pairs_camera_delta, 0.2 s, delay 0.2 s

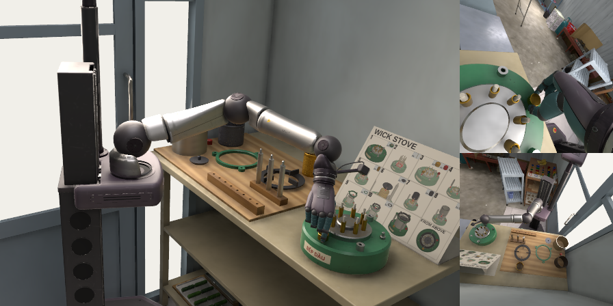R 256 223 1355, -3 93 37, -22 35 -91, 13, tips 15 27 124, 15 65 125, 6 45 63, -10 43 56, -22 42 51. Base. Camera 776, 6 -93 -37

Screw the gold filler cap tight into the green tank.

position x=-2 y=-2 z=-1 rotation rx=+0.5 ry=-4.2 rz=-0.2 grip=-13 thumb thumb_x=+0 thumb_y=+1 thumb_z=+0 index index_x=+0 index_y=-1 index_z=+0 middle middle_x=+0 middle_y=+0 middle_z=+1 ring ring_x=+0 ring_y=+0 ring_z=+0 little little_x=+1 little_y=+0 little_z=+1 | base forward=+0 left=+0 turn_left=+0.0
